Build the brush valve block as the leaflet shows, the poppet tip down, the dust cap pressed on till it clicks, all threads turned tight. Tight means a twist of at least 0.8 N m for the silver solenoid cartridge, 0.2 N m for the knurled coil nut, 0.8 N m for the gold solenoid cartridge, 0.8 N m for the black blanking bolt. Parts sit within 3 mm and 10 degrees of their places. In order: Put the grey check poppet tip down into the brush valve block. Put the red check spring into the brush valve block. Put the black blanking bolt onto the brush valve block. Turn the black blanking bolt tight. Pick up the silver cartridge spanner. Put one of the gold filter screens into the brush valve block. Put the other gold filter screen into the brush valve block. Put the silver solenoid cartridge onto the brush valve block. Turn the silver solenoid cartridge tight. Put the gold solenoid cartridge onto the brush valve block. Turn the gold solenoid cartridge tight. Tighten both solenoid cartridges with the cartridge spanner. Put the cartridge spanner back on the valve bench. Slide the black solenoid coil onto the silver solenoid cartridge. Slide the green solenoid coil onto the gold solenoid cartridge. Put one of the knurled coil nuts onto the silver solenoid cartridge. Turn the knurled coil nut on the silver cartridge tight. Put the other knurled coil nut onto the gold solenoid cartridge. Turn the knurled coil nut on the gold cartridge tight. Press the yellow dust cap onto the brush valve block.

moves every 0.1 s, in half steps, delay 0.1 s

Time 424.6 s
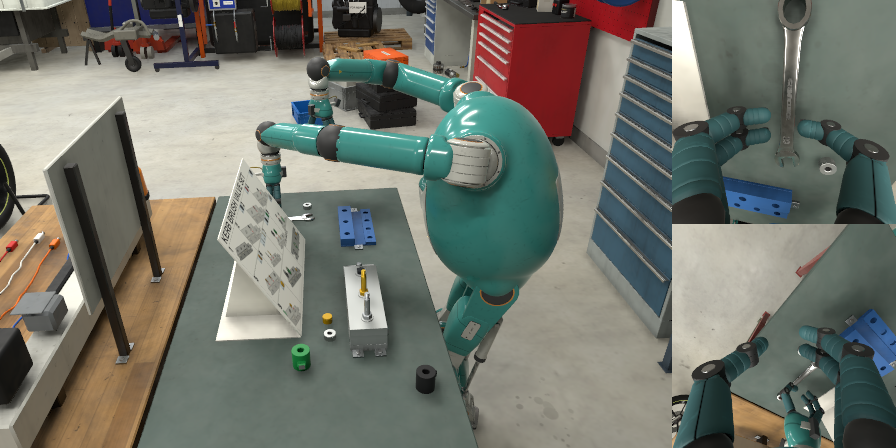C530 R482665675500600500571501430034t500474645i512525647m488525647e541623718 L446699624501599486492514599026t500522629i512479631m488479630e495628577

Lt500502503i500498502m500498503
Lt500512510i500487510m500487511
Lt500531517i500468517m500468517
Lt500543513i500459513m500460513
Lt500535506i500465505m500465505
hold
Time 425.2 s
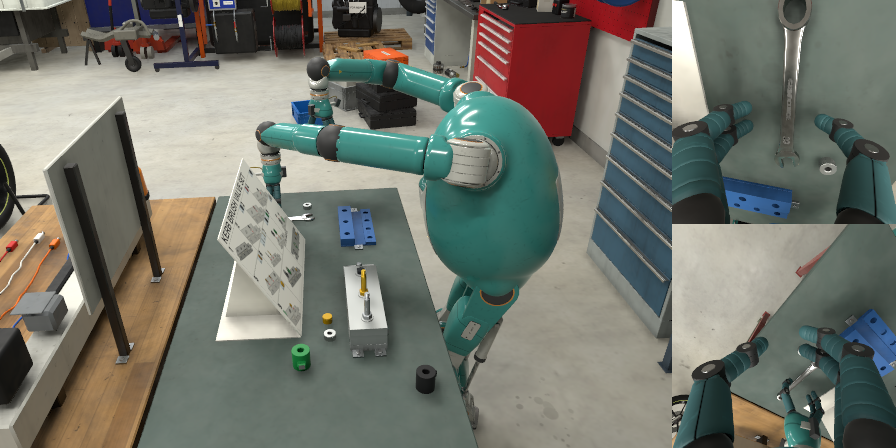C530 R482665675500600500571501430034t500474645i512525647m488525647e541623718 L446699624501599486492514599098t500559647i512443648m488443648e495628577

Lt500511498i500488498m500488498
hold
hold
hold
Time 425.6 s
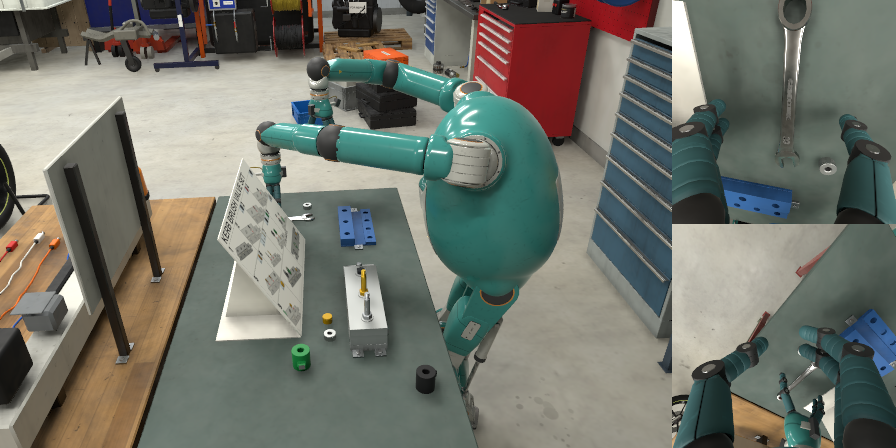C530 R482665675500600500571501430034t500474645i512525647m488525647e541623718 L446699624501599486492514599126t500573646i512428647m488428647e495628577

R518498516500482500500 L514476490t500489500i500509500m500509500e493468475
R541496536500460500500 L526448477t500487500i500513500m500512500e487438448
R562494555500438500500 L540416467t500489500i500512500m500512500e488420427
R577500568500424500500 L551404457t500492500i500511500m500511500e494418420
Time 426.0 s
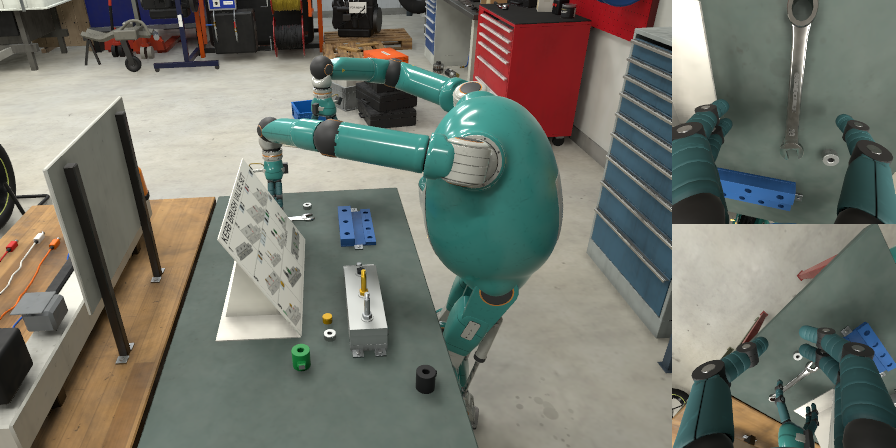C530 R486664679499600500581501441034t500474645i512525647m488525647e545622722 L449693622501599486492514599113t500565646i512435647m488435647e493621571

R580500573500420500500 L556394449t500494500i500512500m500511500
R573500567500424500500 L562398438t500495500i500512500m500511500
R559504552501438498500 L567434414t500494500i500512500m500511500
R539504535501458498500 L566470391t500493500i500512500m500511500
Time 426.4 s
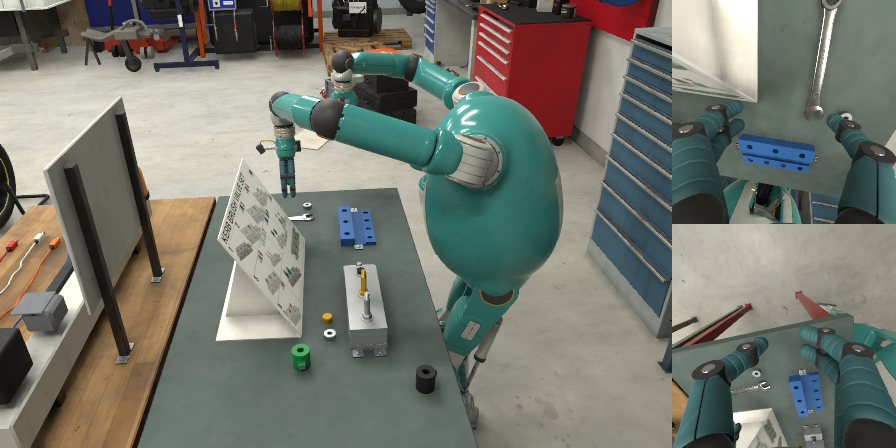C530 R502664694499600500600501494034t500474645i512525647m488525647e564622734 L461672611500599487491513599091t500557646i512449647m488448647e494603552

R520504517501478498500 L554486375t500492500i500512500m500512500
L540488368t500492500i500512500m500512500
L526490372t500491500i500511500m500512500e543490386
R499500502500500500500 L513492380t500491500i500505500m500505500e547494399
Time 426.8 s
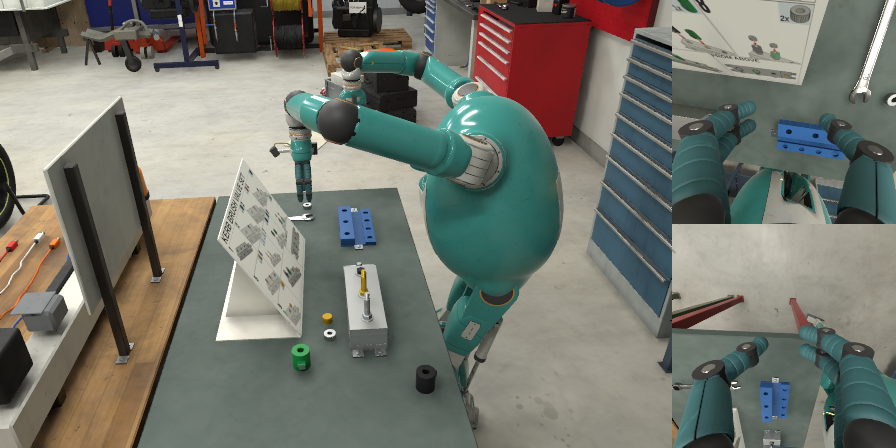C530 R508665698500600500599500514034t500474645i512525647m488525647e571621736 L473667585501599487491513599068t500548646i512463647m488462647e499597524

L504492407t500491500i500504500m500505500
L502496435t500489500
L500498468t500498499i500504499m500504499
L499500491t500490498i500509498m500509498
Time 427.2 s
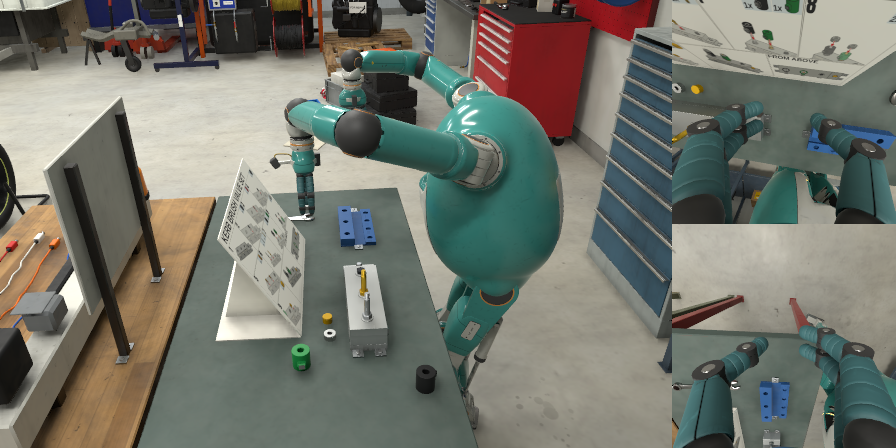C530 R508665699500600500599500514034t500474645i512525647m488525647e571621736 L475665563501599487491513599048t500535646i512470647m488470647e508597505

Lt500498500i500501500m500501500
L500500500t500491498i500504499m500504499
Lt500500501i500495501m500496501
Li500496501
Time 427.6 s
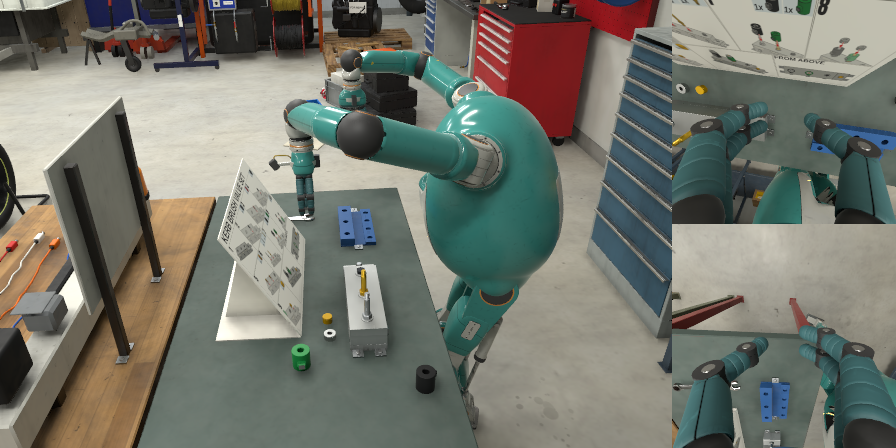C530 R508665699500600500599500514034t500474645i512525647m488525647e571621736 L475665563502599487491514599039t500530645i512474646m488474646e508597505

Lt500502501
R499500502
hold
hold
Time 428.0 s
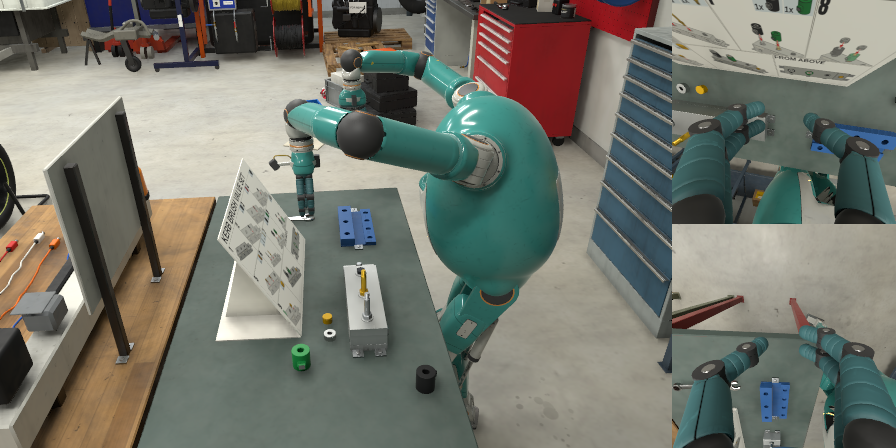C530 R508665699500600500599500514034t500474645i512525647m488525647e571621736 L475665563502599486491514599043t500531646i512471647m488471647e508597505

hold
B500502504
B499508516
B497516533
B495523547
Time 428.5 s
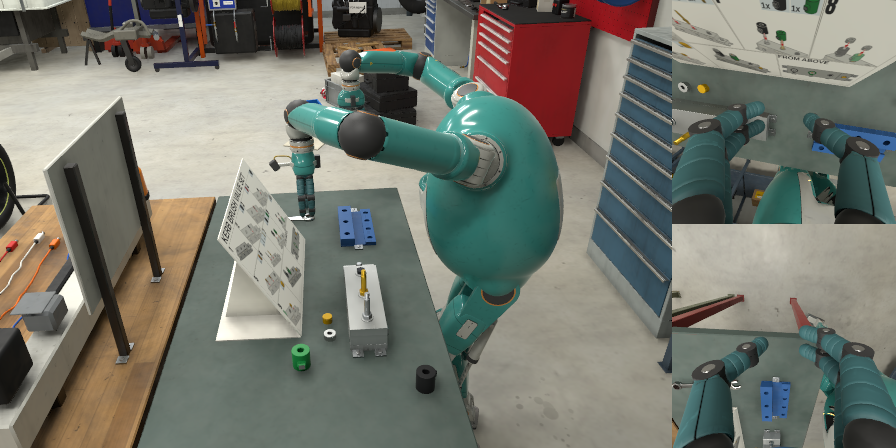C530 R506665697500600500599500516034t500474645i512525647m488525647e568621735 L476665560502599486490514598043t500531646i512471647m488471647e510597502

B494528556
B493530558
B494527554
B495522546
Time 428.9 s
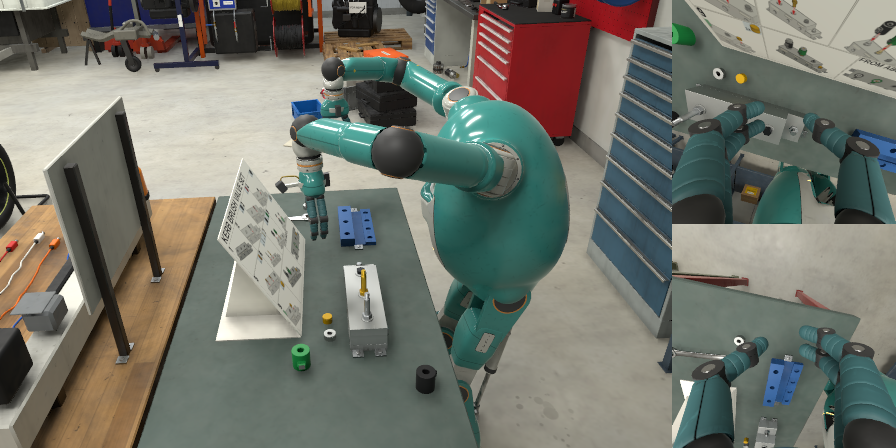C530 R490665665500600500594500534034t500474645i512525647m488525647e542621713 L485666526504599487472513595043t500531646i512471647m488471647e532597473

B497515532
B499507515
B500504510
B501509520
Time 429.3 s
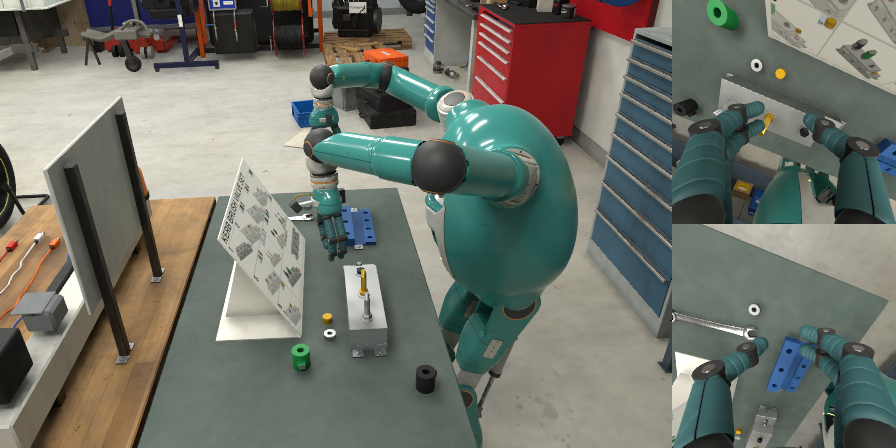C530 R485665651500600501591500541034t500474645i512525647m488525647e535621705 L491666511505599488464513593043t500531646i512471647m488471647e539597466

B502518537
B503526551
L499502489500500500500 B503530559
B502530560
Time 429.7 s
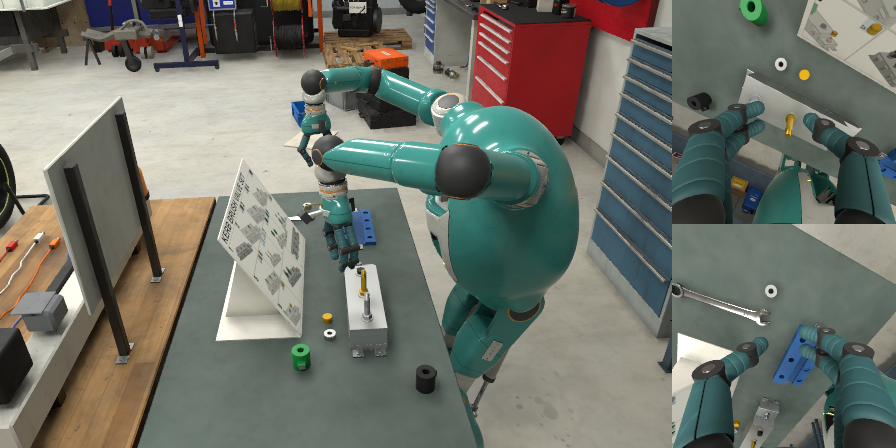C530 R477665629500600500585500552034t500474645i512525647m488525647e517621685 L500665491507599488453514587043t500531646i512471647m488471647e556597449

B502527555
B502521545
B501514529
B500506512
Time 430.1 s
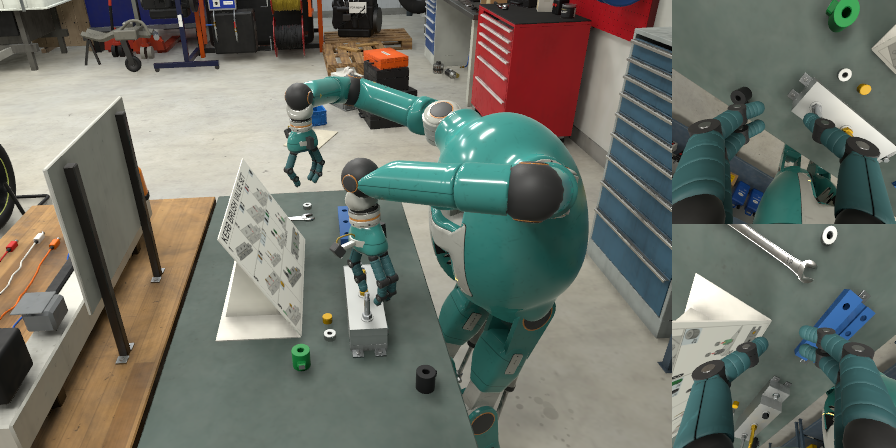C530 R471665599500600500576500565034t500474645i512525647m488525647e504621664 L515665467508599489441514579043t500531646i512471647m488471647e575597436

hold
L500498506
hold
hold
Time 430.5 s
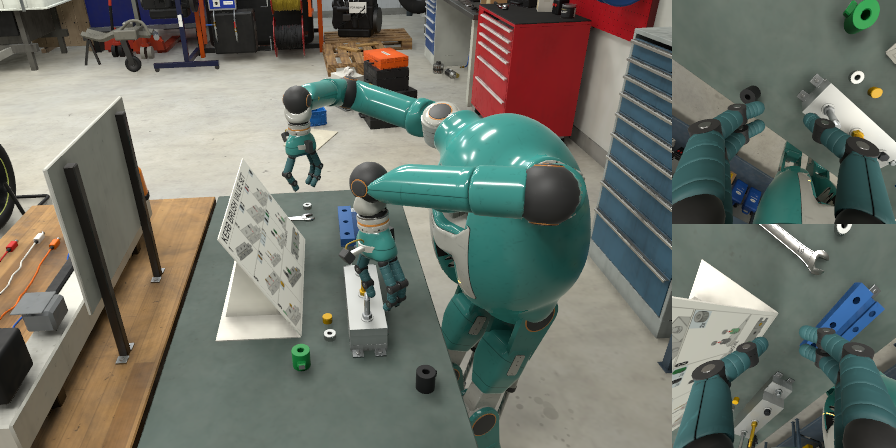C530 R471665599500600500576500565034t500474645i512525647m488525647e504621664 L516665466509599489440514579043t500531646i512471647m488471647e575597435

hold
hold
hold
L508510494502470501500
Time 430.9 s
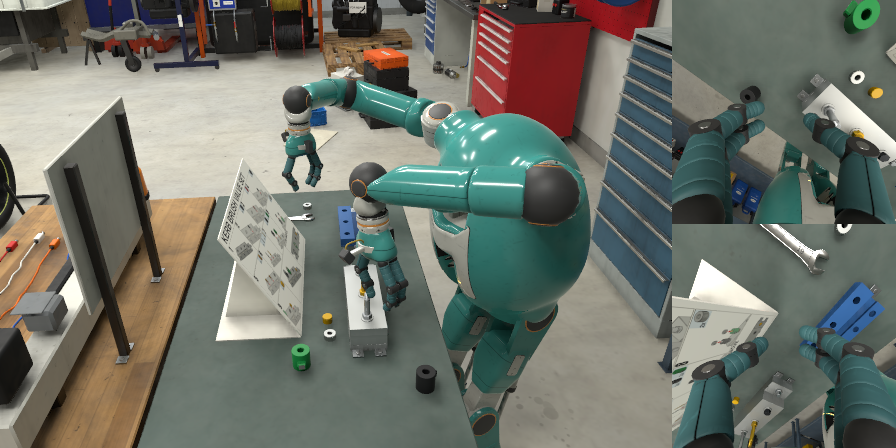C530 R471665598500600500576500565034t500474645i512525647m488525647e504621664 L516665466509599489440514579043t500531646i512471647m488471647e575597435

L516520484501436503500
L522528478503414503500
L526530479503400503500
L528532477501394504500e540502485
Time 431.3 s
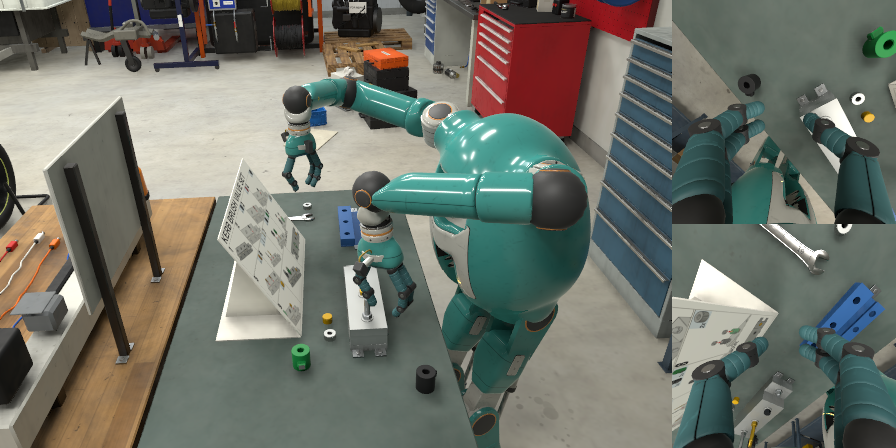C530 R471665598500600500576500565034t500474645i512525647m488525647e504621664 L520670463511599496409512540043t500531646i512471647m488471647e580599432

L528532477501396504500
L526530477500396506500
L528534477499394504500
L526532477497394503500
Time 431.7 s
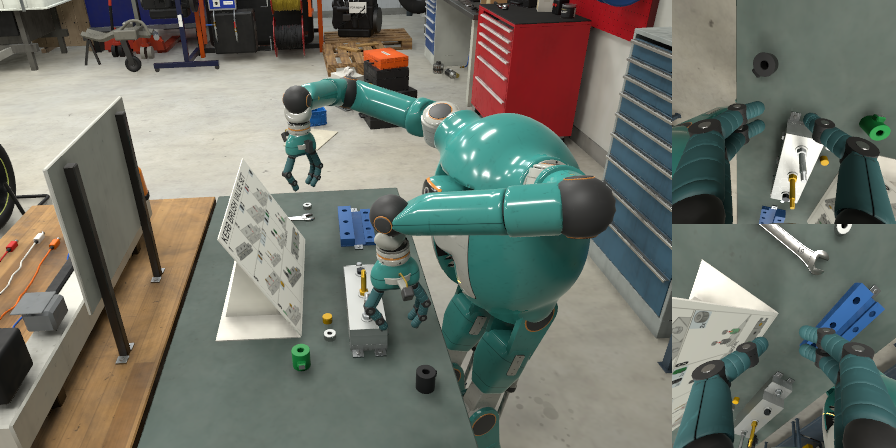C530 R471665598500600500576500565034t500474645i512525647m488525647e504621664 L525676459508600502404508473043t500531646i512471647m488471647e588600430

L526532477497394503500
L528530479497394503500e538504493
L528530479495396503500
L528530479496396501500
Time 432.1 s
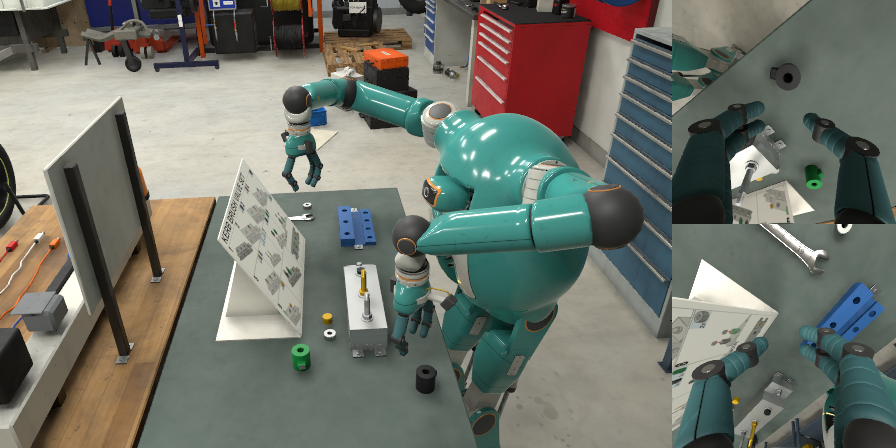C530 R471665598500600500576500565034t500474645i512525647m488525647e504621664 L531683454502600504452504412043t500531646i512471647m488471647e597602427

L528532479496398499500
L521526481496414499500
L515518486496436499500
L509510492498464499500
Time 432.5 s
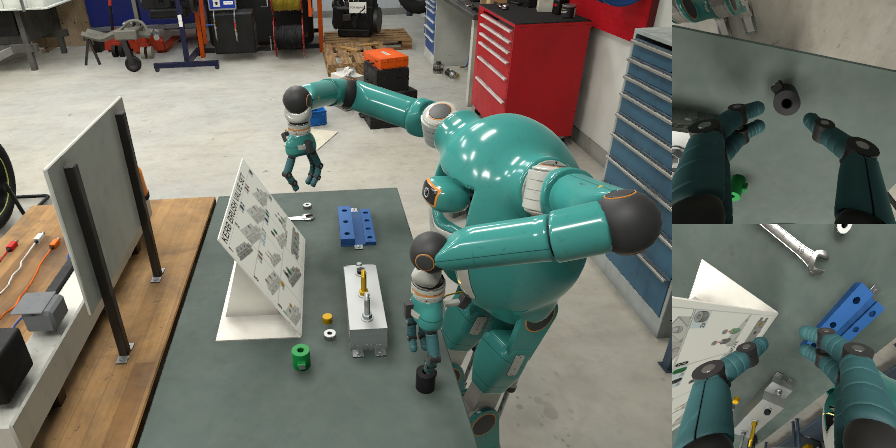C530 R471665598500600500576500565034t500474645i512525647m488525647e504621664 L536690449500600500529501404043t500531646i512471647m488471647e603605426

L503504499
hold
hold
L501520503
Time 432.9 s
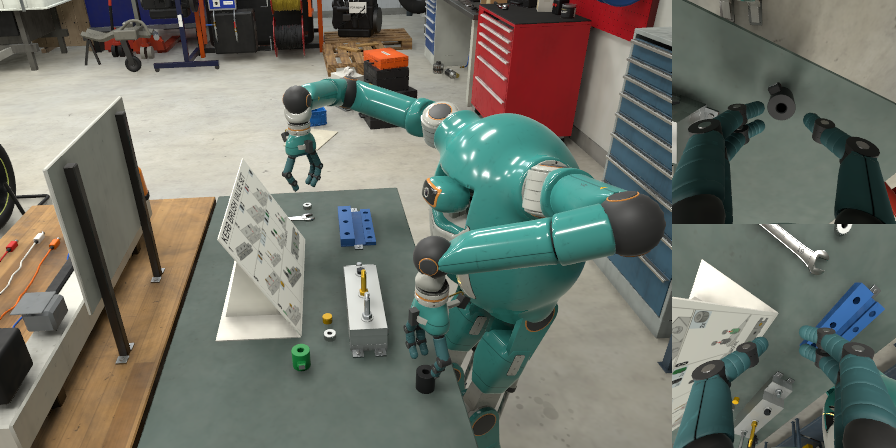C530 R471665598500600500576500565034t500474645i512525647m488525647e504621664 L537691449500600500538500408043t500531646i512471647m488471647e603605426

L501538504e484502499
L499544502e479504500
L498538499e481506500
L502526501
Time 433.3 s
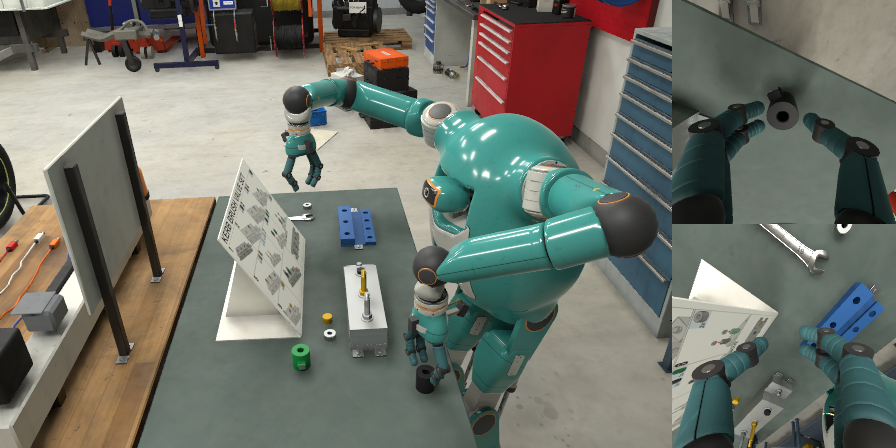C530 R471665598500600500576500565034t500474645i512525647m488525647e504621664 L537697449500600500538500407043t500531646i512471647m488471647e600606426

hold
hold
hold
Lt500495500i500505500m500504500
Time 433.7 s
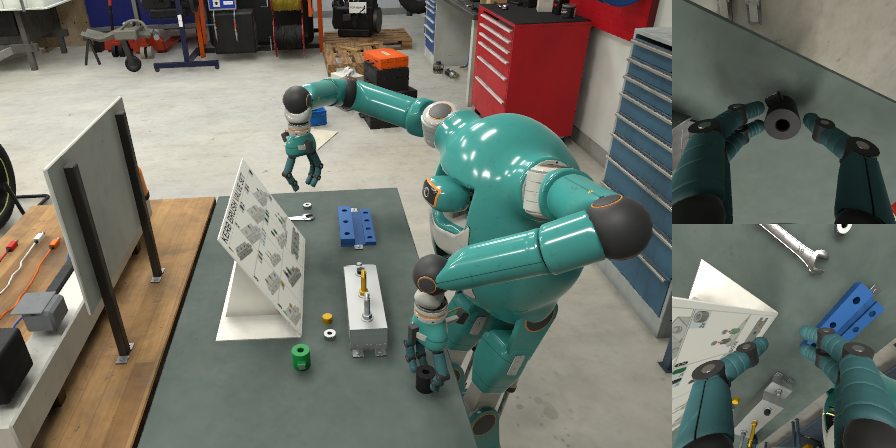C530 R471665598500600500576500565034t500474645i512525647m488525647e504621664 L537700449500600500538500407043t500531646i512471647m488471647e599606426

Lm500505500
Lt500495500i500506500m500505500
Lt500495500i500506500m500505500
Lt500495500i500501500m500505500
Lt500496499i500503499m500503499
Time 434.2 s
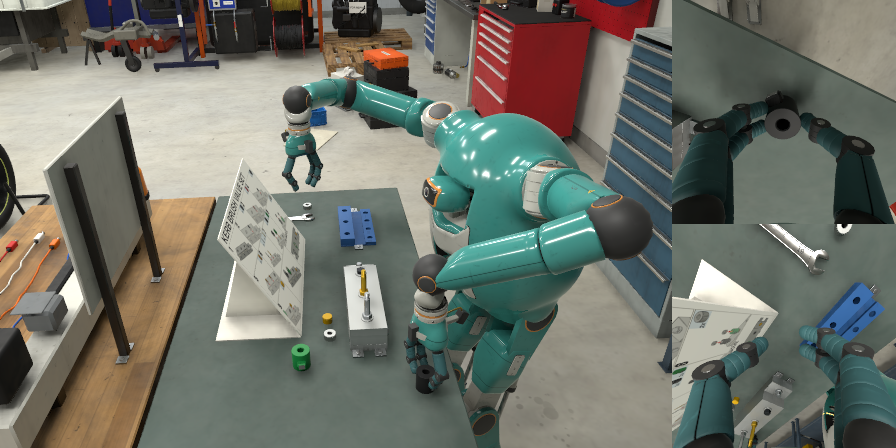C530 R471665598500600500576500565034t500474645i512525647m488525647e504621664 L537700450500600500538500407033t500525646i512475647m488475647e599606426

Lt500492497i500507498m500506498
Lt500487495i500511496m500510496
Lm500510497
Lt500487496i500511497m500511497
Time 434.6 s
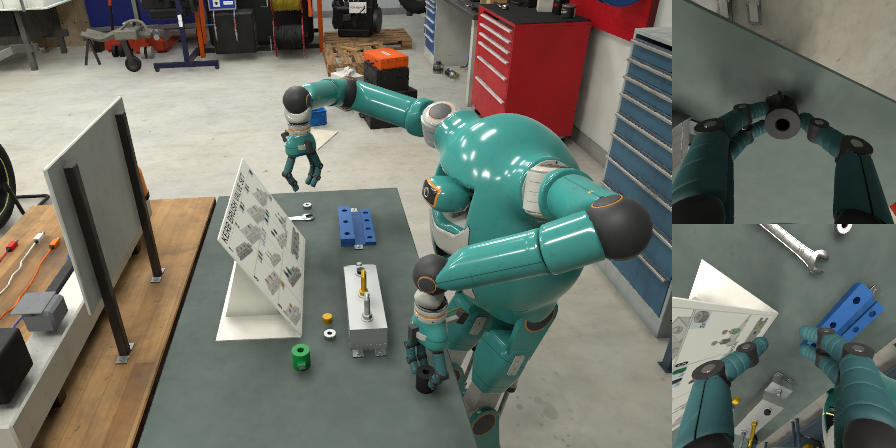C530 R471665598500600500576500565034t500474645i512525647m488525647e504621664 L537700449500600500538500407030t500524645i512477646m488476646e599606426

hold
hold
L497478501
L494456506500502500500
L485446522500512500500
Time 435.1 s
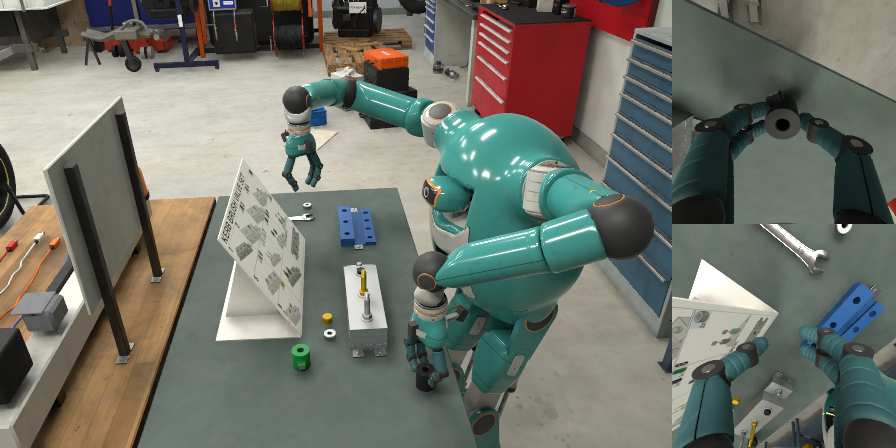C530 R471665598500600500576500565034t500474645i512525647m488525647e504621664 L537697450500600500538500407030t500524645i512477646m488477646e600606426

L471442537500526500500
L454434559500540500500
L443426574500548500500
L438422583500552500500e425460531
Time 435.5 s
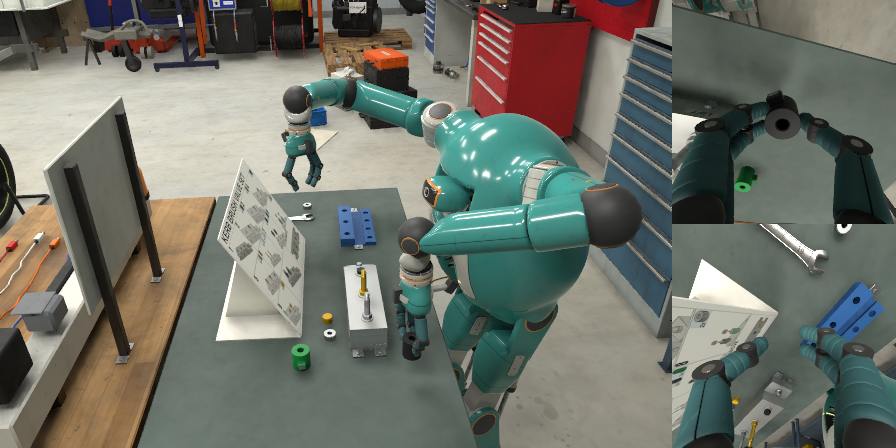C530 R471665598500600500576500565034t500474645i512525647m488525647e504621664 L529684459500600500516500401030t500524645i512477646m488477646e595602428

L437422585500554500500e423458538
L440426582500552500500e426464542
L445436573500548500500e435472540
L454462559500540500500e442482536
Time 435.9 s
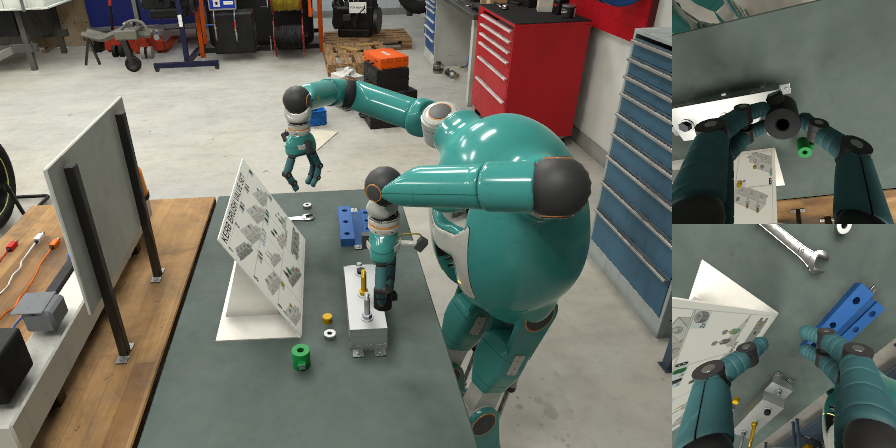C530 R471665598500600500576500565034t500474645i512525647m488525647e504621664 L515666479500600500472500404030t500524645i512477646m488477646e575592438

L467490544500530500500
L482500524
L494498506502504501500
L500498500
